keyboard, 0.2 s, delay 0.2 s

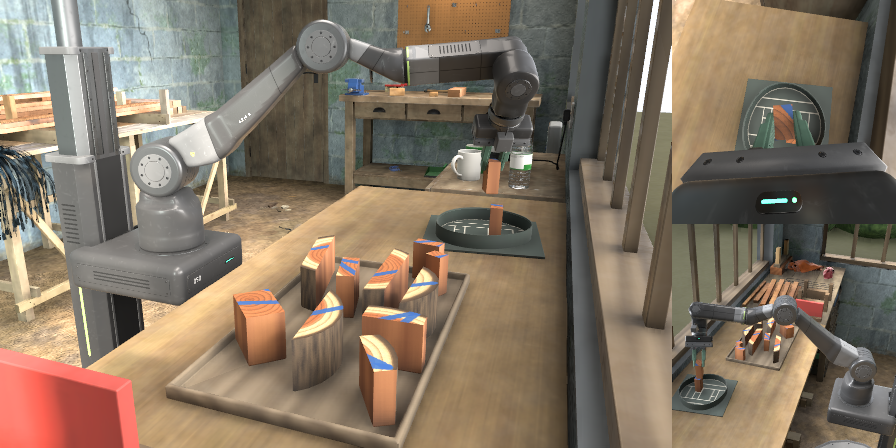R 338 238 1214, 2 83 56, 100 1 -5, 25. Base. Camera 402, 0 29 96, 100 0 0

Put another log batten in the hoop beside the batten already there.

> d5 f4 w4 e2 x25
